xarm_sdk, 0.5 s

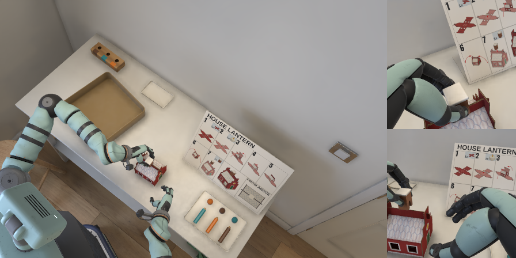R 526 -58 192, -4 67 -74, 98 16 9, 46, tips 13 10 104, 18 68 105, 3 69 105. L 567 80 170, 19 -48 -85, -92 -39 1, 19, tips 12 -23 105, 17 -54 105, 3 -55 105. Base. Camera 369 -371 1549, 28 31 -91, 83 -55 7
right.set_servo_cartesian([525.5, -58.3, 191.6, 172.9, -41.9, 103.9])
right.set_gripper_position(481)
right.move_thumb(12.5, 10.2, 104.2)
right.move_index(17.9, 68.4, 105.3)
right.move_middle(3.2, 68.5, 105.2)
left.set_servo_cartesian([567.4, 80.2, 169.7, 179.0, -31.2, -66.6])
left.set_gripper_position(197)
left.move_thumb(12.2, -23.2, 104.6)
left.move_index(17.3, -54.1, 104.8)
left.move_middle(3.2, -54.7, 104.9)
base.move(0.0, 0.0, 0.0)

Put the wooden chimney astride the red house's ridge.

right.set_servo_cartesian([525.5, -58.2, 191.6, 172.9, -41.8, 103.9])
right.set_gripper_position(482)
right.move_thumb(12.6, 9.5, 104.2)
right.move_index(17.9, 68.6, 105.3)
right.move_middle(3.3, 69.2, 105.2)
left.set_servo_cartesian([573.3, 91.6, 162.4, 178.6, -30.9, -66.4])
left.set_gripper_position(41)
left.move_thumb(14.2, -44.1, 97.6)
left.move_index(17.0, -41.5, 100.5)
left.move_middle(3.6, -47.6, 102.2)
base.move(-0.1, 0.1, 0.0)
